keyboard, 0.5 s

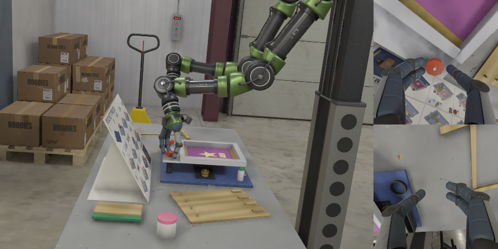R -39 445 1944, 0 100 0, -5 0 100, 40, tips 0 -29 145, 12 28 147, -12 28 146. L -19 492 1528, 0 100 0, 54 0 -84, 42, tips 0 30 146, 12 -29 147, -12 -29 147. Base. Camera 587, 2 24 97, 100 -8 0

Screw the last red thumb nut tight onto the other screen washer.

L> w1 e32 x27 thumb 0 -7 0 index 0 7 0 middle 0 9 0
